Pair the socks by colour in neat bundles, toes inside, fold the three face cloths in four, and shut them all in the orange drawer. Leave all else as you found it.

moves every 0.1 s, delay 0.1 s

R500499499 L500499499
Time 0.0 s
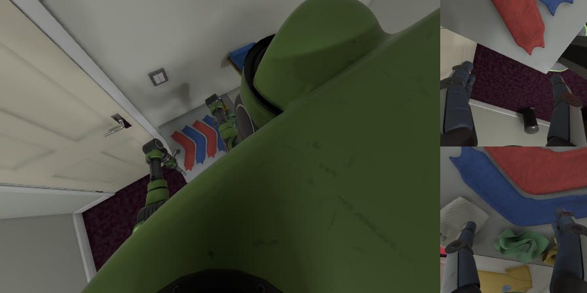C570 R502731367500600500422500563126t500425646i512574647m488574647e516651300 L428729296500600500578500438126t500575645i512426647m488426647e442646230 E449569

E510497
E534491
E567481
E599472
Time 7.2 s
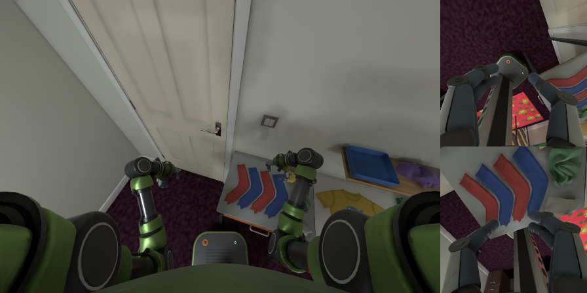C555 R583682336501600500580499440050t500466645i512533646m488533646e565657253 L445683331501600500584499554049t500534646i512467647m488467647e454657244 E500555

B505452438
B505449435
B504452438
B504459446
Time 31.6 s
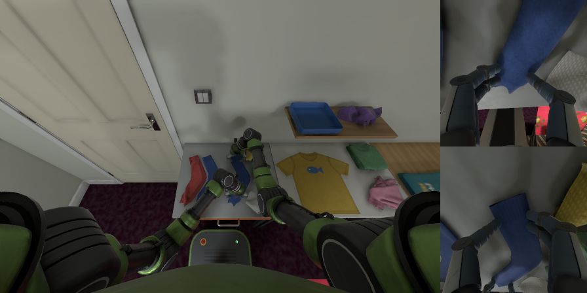C556 R523710369500600500598500519043t500470646i512529647m488529647e549649286 L519710310500600500599500484041t500530646i512471647m488471647e447659246 E500555

R500502499 L500502499
R500504499 L500504499
R500505499 L499505499
R500504499 L499504499
L500503500
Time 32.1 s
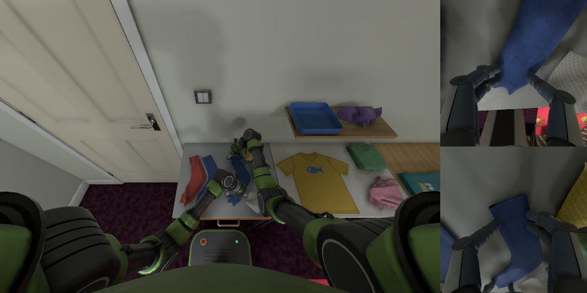C556 R523711369500600500598500519043t500470646i512529647m488529647e549649286 L519711310500600500599500484041t500530646i512471647m488471647e447659246 E500555

R499501499 L500501500
hold
Ri500500499
Rm500499499
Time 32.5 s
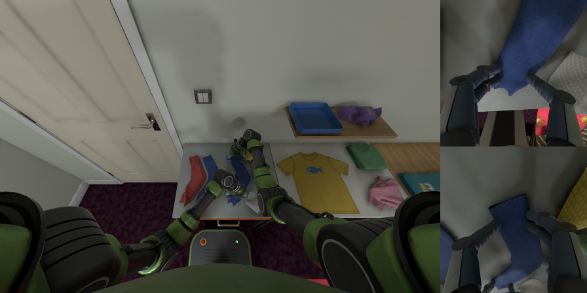C556 R523712369500600500598500519042t500470646i512529646m488529647e549649286 L519712310500600500599500484041t500530646i512471647m488471646e447659247 E500555

hold
Lt500501500
Rt500505500i500496500m500496500 L500501499t500495500i500505500m500505500
R500501499
Rt500505500 Lt500495500
Rt500505500i500496501m500496501 L500502499t500495500i500505500m500505500
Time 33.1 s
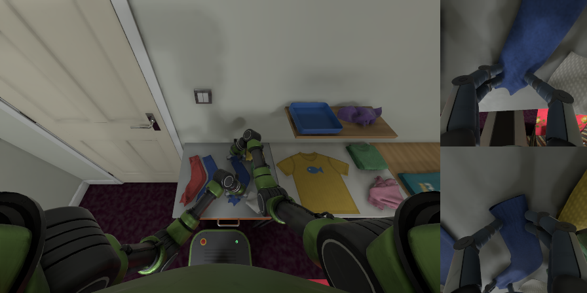C556 R523712369500600500598500519035t500474646i512526646m488526646e549649286 L520712310500600500599500484033t500526646i512475646m488475646e447659247 E500555

R500502499t500505500i500496501m500496501 Lt500495500i500505500m500504500
Rt500505500i500496500m500496500 Lt500495500i500505500m500504500
Rt500505500i500494500m500495500 L499502499t500495500i500505500m500504500
Rt500505500i500494500m500495500 Lt500495500i500505500m500504500
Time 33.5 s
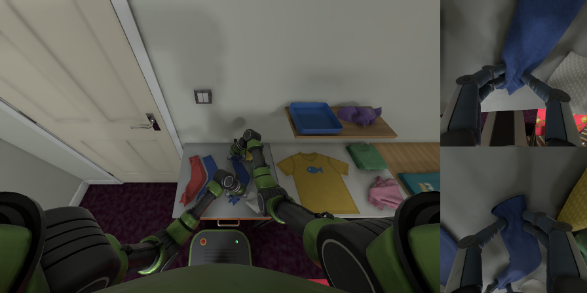C555 R523712369500600500598500519026t500479646i512522647m488522646e549649287 L520712310501600500599499484024t500521645i512480646m488479646e447659247 E500555

R500501499t500505500m500495500 Lt500495500i500505500m500504500
Rt500505500i500495500m500495500 Lt500495500i500505500m500504500
Rt500505500i500495500m500495500 Lt500495500i500504500m500504500
R500502498t500505500i500495500m500495500 Lt500495500i500504500m500504500
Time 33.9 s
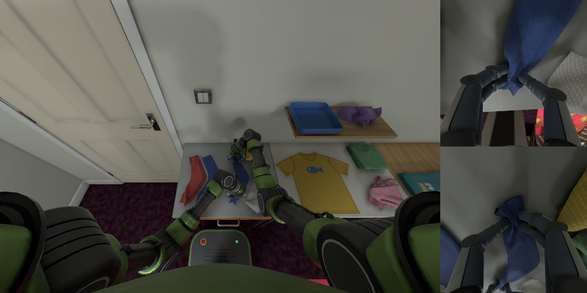C555 R523712369500600500598500519016t500484645i512517647m488517646e549649287 L520712310501600500599499484015t500516645i512485646m488483646e447659247 E500555

Rt500505500i500495500m500495500 Lt500495500i500504500m500504500
Rt500505500i500495500m500496500 Lt500496500i500504500m500504500
Rt500505500i500495500m500496500 Lt500496500i500504500
Rt500505500i500495500m500496500 L499503499t500496500i500504500m500504500
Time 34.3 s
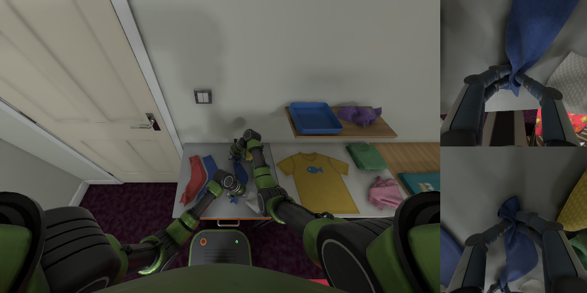C555 R523712369500600500598500519005t500490645i512511647m488512646e549649287 L520712310501600500599499484005t500511645i512489646m488487646e447659247 E500555

Rt500505500i500495500m500496500 Lt500496500i500504500
R500502499t500503500i500494500m500495500 L499502499t500496500i500505500m500504500
R500502499t500500499i500493499m500495500 Lt500501500i500505500m500504500
R500502499i500498499m500494500 Lt500501500i500506500m500505500
Rt500501499m500493499 Li500506500m500505500
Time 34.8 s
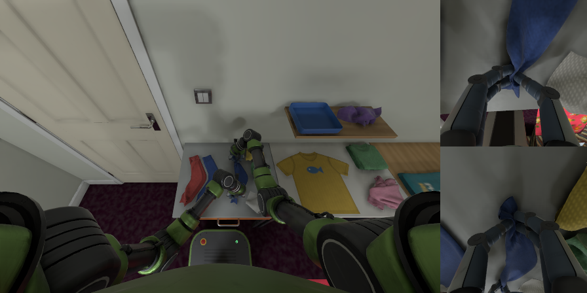C555 R523712369500600500598500519002t500489646i512508648m488509647e549649287 L519712311501600500599499484000t500509646i512493647m488491647e447659247 E500555

Rm500493499 Li500506500m500505500
Rt500506498i500494498m500495498 L500502499i500501499m500506500
Rt500518491i500485493m500487493 Lm500506500
R500501499t500528483i500477488m500479488 Lm500507499
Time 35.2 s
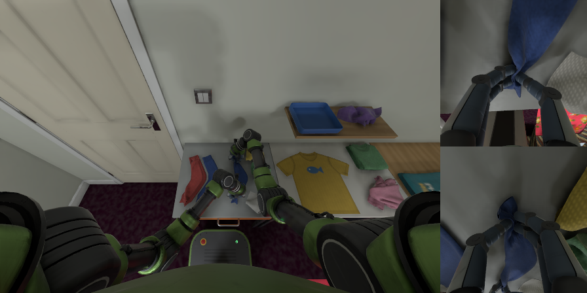C555 R524712369500600500598500519001t500489646i512508647m488507647e550649287 L519712311500600500599500484000t500511646i512495648m488493648e447659247 E500555

R500501499t500531480i500475486m500476486 L500502499t500492497i500508497m500506497
R500501499 L500501499t500481490i500517492m500514492
Lt500471483i500525487m500522487
R500502499 Lt500469480i500526485m500524485
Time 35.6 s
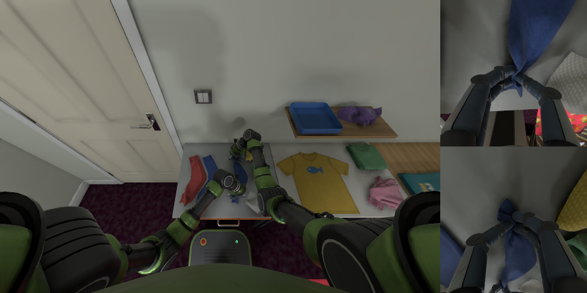C556 R523712369500600500598500519000t500491645i512506646m488506646e549649286 L519712310500600500599500484000t500510645i512496647m488495647e447659247 E500555

L500501499t500470481m500523486
L500502499i500525486
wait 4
L499502499
hold
hold
hold
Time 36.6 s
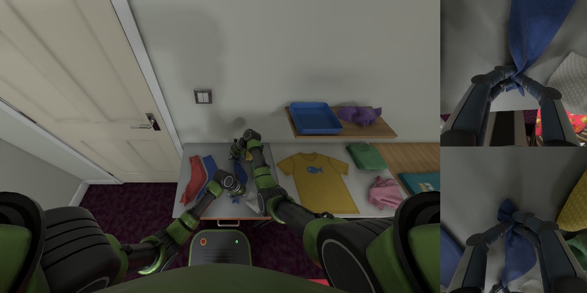C555 R523712369500600500598500519000t500491645i512506646m488506646e549649287 L520712310500600500599500484000t500509645i512496647m488496646e447659247 E500555

hold
hold
L500502499
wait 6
R499498499 L499498499
R498493499 L498493499
R497485499 L497484499
R497476499 L497477499
R496471499 L496471498500501501500
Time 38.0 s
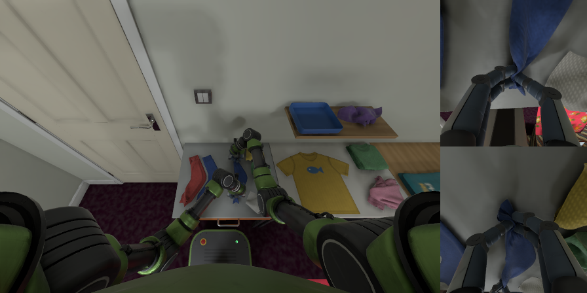C556 R523709369500600500598500519000t500491645i512506646m488506646e549649286 L519708310500600500599500484000t500509645i512496647m488496646e447659246 E500555

R495468499 L495469499
R492469499 L493469499
R489471499 L489471500
R483475500 L483475499
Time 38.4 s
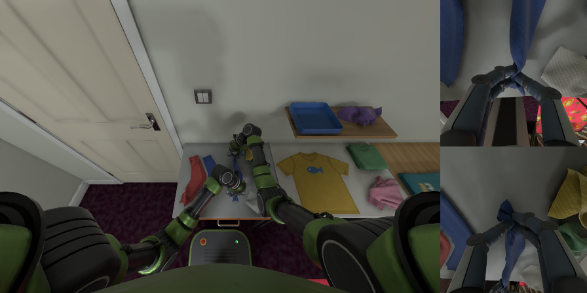C556 R521699369500600500598500519000t500491645i512506646m488506646e548649286 L517699310500600500599500484000t500509645i512496647m488496646e447659247 E500555

R478479499 L478479499
R473482499500500501500 L473483498
R471484499 L471485498
R469488499 L469489499
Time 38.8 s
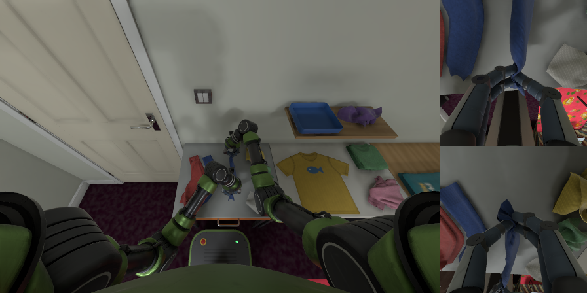C556 R513693369500600500598500519000t500491645i512506646m488506646e546648287 L509692310500600500599500484000t500509645i512496647m488496646e445659244 E500555

R468492499 L469492499
R468497499 L468497499
R468501499 L468502499
R469507499 L469507499
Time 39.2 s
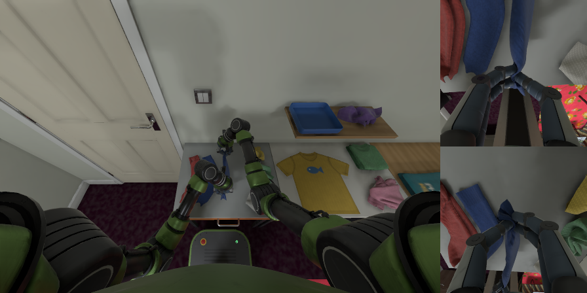C556 R503691369500600500598500519000t500491645i512506646m488506646e542647289 L499691310500600500599500484000t500509645i512496647m488496646e442659240 E500555

R471512498 L471512498
R473516498 L473516499
R474519498 L474519499
R475520499 L474521499
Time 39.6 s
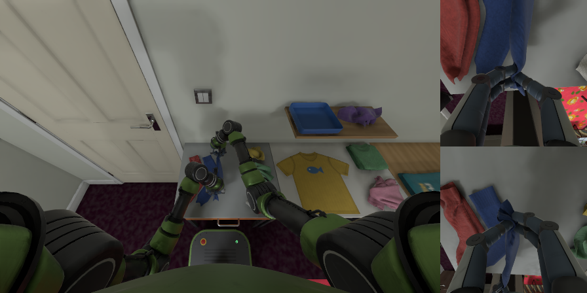C556 R495695368500600500598500519000t500491645i512506646m488506646e539646290 L491695310500600500599500484000t500509645i512496647m488496646e441659236 E500555

R475521499 L475522499
R476522499 L476523499
R477523499 L478523499
R480523499 L480524498
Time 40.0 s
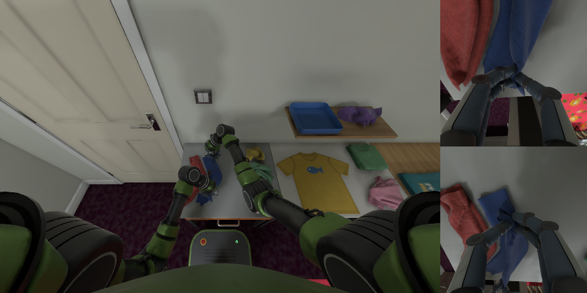C556 R485703368500600500598500519000t500491645i512506646m488506646e535644291 L482703310500600500599500484000t500509645i512496647m488496646e440659231 E500555

R483522499 L483522499
R487518499 L486519499
R491515498 L490515499
L494509499
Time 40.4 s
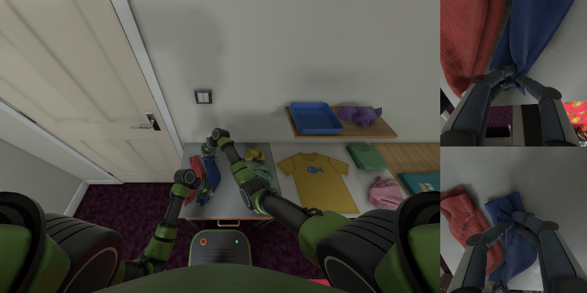C556 R481710368500600500598500519000t500491645i512506646m488506646e532642293 L477710310500600500599500483000t500509645i512496647m488496646e441658228 E500555

R497504499
hold
hold
hold
hold
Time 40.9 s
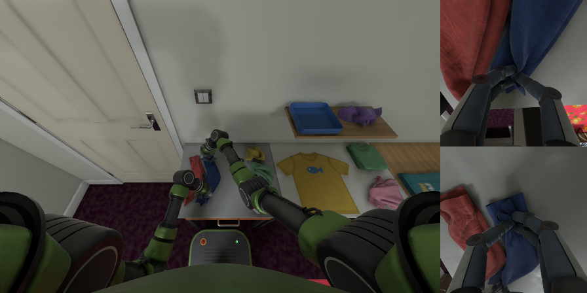C556 R480711368499600500598501519000t500491645i512506646m488506646e532642293 L476711310500600500599500484000t500509645i512496647m488496646e441658228 E500555

hold
R501499499 L501500499
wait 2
Rt500525485i500481490m500481490 Lt500475484i500520488m500518489
Rt500506495i500498497m500498497 Lt500493494i500502496m500501496
Rt500484500i500518500m500519500 L501499499t500515500i500480500m500480500
Rt500476501i500524501m500524501 Lt500524501i500473500m500473501
Rt500472502i500528501m500528501 Lt500527502i500470501m500471501
Rt500484501i500516500m500516500 Lt500516501i500483500m500484500
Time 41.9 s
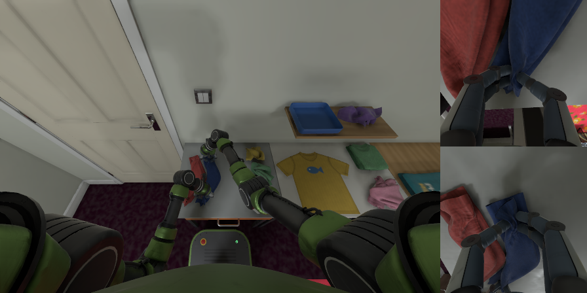C556 R480711368499600500598501519029t500476645i512522646m488522647e532642293 L476711310500600500599500484029t500524645i512479646m488478646e441658228 E500555

Rt500495500i500506500m500506500 Lt500505500i500493500m500494500
hold
Li500501500
Rt500506499i500496499m500496499
Rt500510498i500493499m500493499 Lm500501500
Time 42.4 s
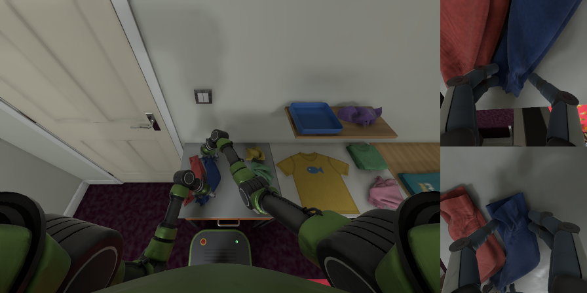C556 R480711368499600500598501519049t500466645i512532647m488532647e532642293 L476711310500600500599500484049t500534645i512467646m488467646e441658228 E500555

Rt500508499i500494499
Rt500504500
Ri500498500
Rm500498500
hold
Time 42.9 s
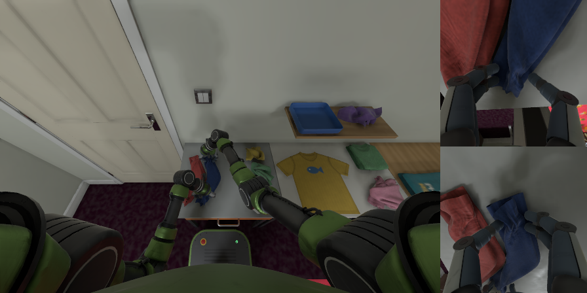C556 R480711368499600500598501519034t500474645i512526646m488525646e532642293 L476711310500600500599500484049t500534645i512468646m488468646e441658228 E500555

hold
Rt500498501i500500501m500501501
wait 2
Rt500501500
R501496499500501500500t500500499
R502490499500502500500t500497500i500503500m500503500 L500498498
R503481499500504500500t500494500i500506500m500506500 L500497497500501500500
R505471499500506499500t500493501i500507500m500507500 L499495496500502500500
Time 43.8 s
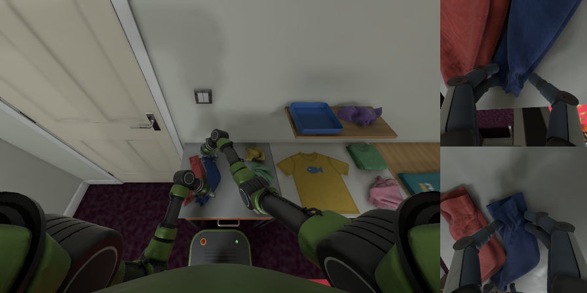C556 R480709368499600500598501518038t500472645i512527647m488527647e532643292 L476711309500600500599500483049t500534645i512468646m488468646e441658228 E500555

R511467499500509499500t500495500 L499494496500503500500
R520469499500511499500 L498495496500503500500
R531476499500513500500 L498496495500504500500
R540483498500514500500 L498498494500504500500
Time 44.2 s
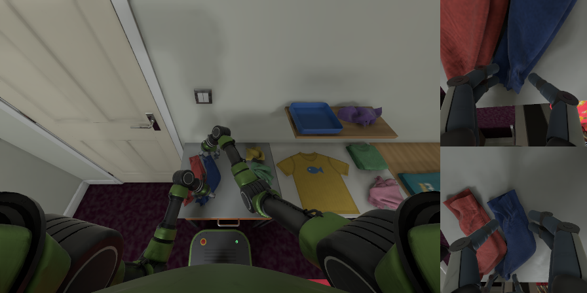C556 R484700368500600500600500508050t500466645i512533647m488533647e536645289 L475709308500600500598500480049t500534645i512468646m488468646e441658227 E500555

R546488498500515500500 L499499494500504500500
R549491498500515500500 L498499494500504500500
R550492498500515500500 L498501495
R550494497500515500500 L498503496500503500500
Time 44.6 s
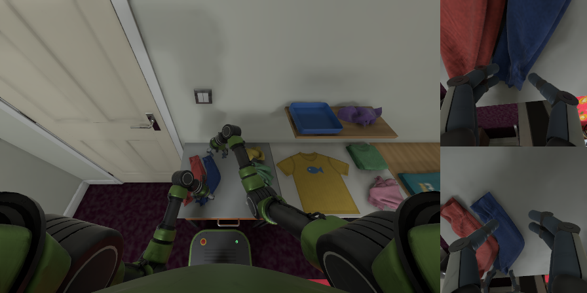C556 R496696368500600500600500493050t500466645i512533647m488533647e541649285 L475709307500600500597500476049t500534645i512468646m488468646e440658227 E500555

R549496497499515499500 L499505497
R547498496499515499500 L500507498
R541498496500514499500 L500508498
R532499496500511500500 L500507499
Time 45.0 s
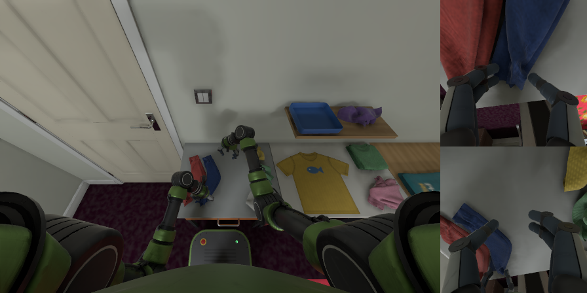C556 R514695368500600500597500475050t500466645i512533647m488533647e548652279 L474711306500600500597500474049t500534645i512468646m488468646e440658226 E500555

R521499497500507500500
R512500498 L500502499
hold
hold
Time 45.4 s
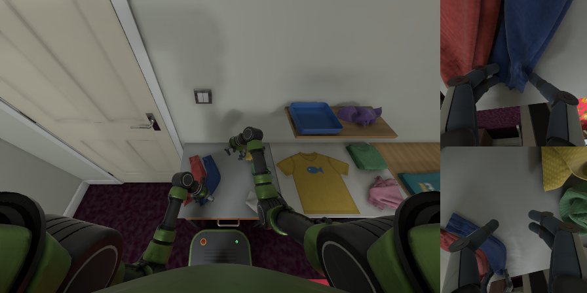C556 R521695367500600500594500467050t500466645i512533647m488533647e549653277 L474712306500600500597500474048t500534645i512468646m488468646e440658226 E500555

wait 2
Lt500496500i500504500m500505500
L500501499
Lt500496500i500504500
L500502499t500496500i500504500m500504500
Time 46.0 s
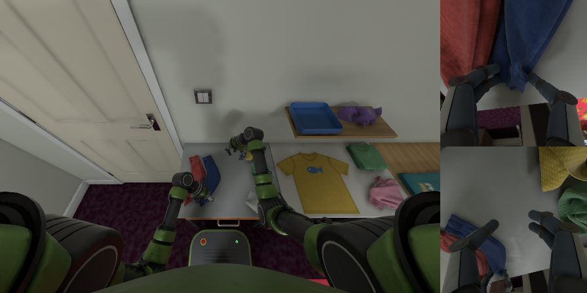C556 R521695367500600499594500467050t500466645i512533647m488533647e549653277 L474712306500600500597500474043t500531645i512471646m488471646e440658226 E500555

Lt500496500i500504500m500504500
Lt500496500i500504500m500504500
L501501499t500496500i500504500m500504500
Lt500496500i500504500m500504500
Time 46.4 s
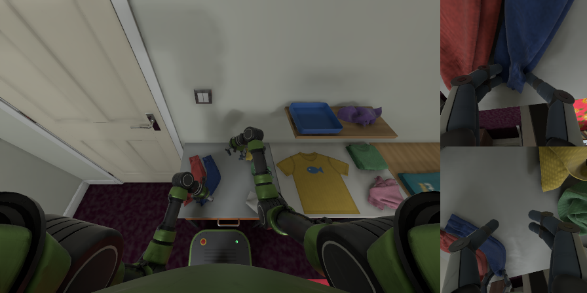C556 R521695367500600499594500467050t500466645i512533647m488533647e549653277 L474712306499600500597501474035t500526645i512474646m488474646e440658226 E500555

Lt500496500i500504500m500504500
L500502499t500496500i500504500m500504500
Lt500496501i500504501m500504501
Lt500496501
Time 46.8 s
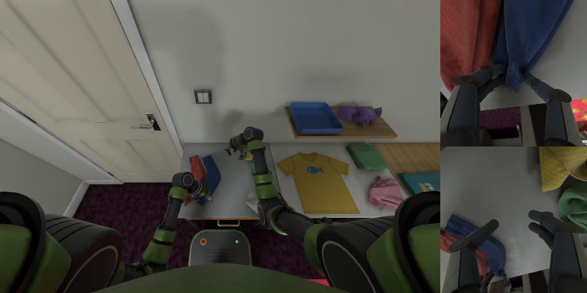C556 R521695367500600499594500467050t500466645i512533647m488533647e549653277 L474712306500600500597500474028t500522645i512477646m488478646e440658226 E500555

Lt500495500i500504501m500504501
L501502499t500494499i500505500m500504500
Lt500494499i500505500m500505500
L501501499t500495500i500505500m500505500
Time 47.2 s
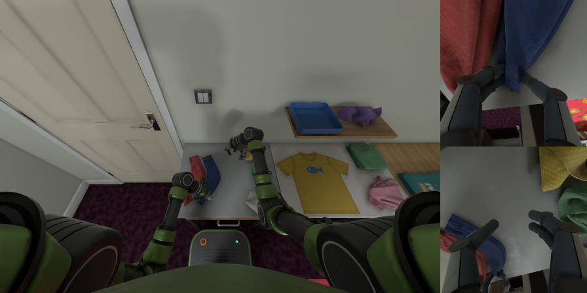C555 R521695367500600499594500467050t500466645i512533647m488533647e549653277 L474712306499600500597501474017t500516645i512482646m488482646e440658226 E500555

Lt500496500i500504500
L500502499t500496500i500504500m500504500
Lt500495500i500504500m500504500
Lt500495500i500504500m500504500
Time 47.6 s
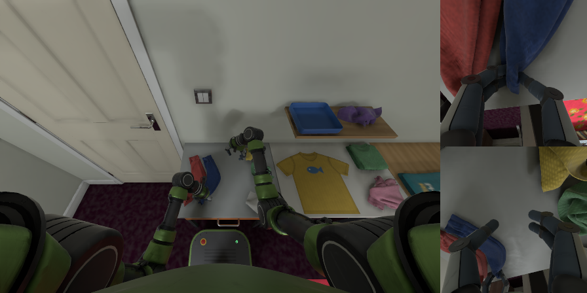C556 R521695367500600499594500467050t500466645i512533647m488533647e549653277 L474712306500600500597500474008t500511645i512486646m488487646e440658226 E500555

Lt500495500i500504500m500504500
Lt500495500i500504501m500504501
Lt500495500i500504501
Lt500494499i500504500m500504500
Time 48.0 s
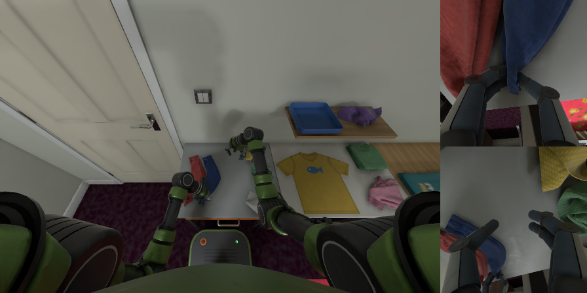C556 R521695367500600499594500467050t500466645i512533647m488533647e549653277 L474712306500600500597500474001t500508646i512490647m488490647e440658226 E500555

Lt500498499i500506500m500506500
L500502498i500502499m500504499
Lt500486493i500510496m500510496
L501502498t500474485i500518491m500518491
Lt500466477i500525486m500524486
Lt500467478m500524487
hold
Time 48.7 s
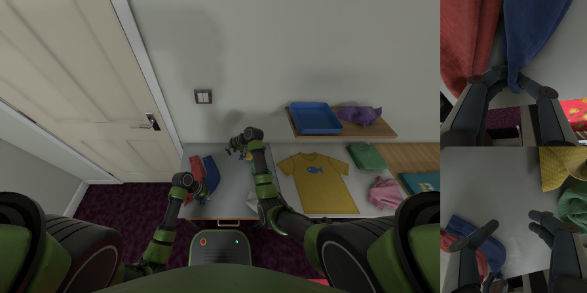C556 R521695367500600499594500467050t500466645i512533647m488533647e549653277 L474712306500600500597500474000t500507646i512492646m488492646e440658226 E500555

Li500524487
L500502499
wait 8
L500501499
hold
L500502499
hold
hold
hold
hold
L501499501
L502495502500499500500
L503491505
L504486507501498500500
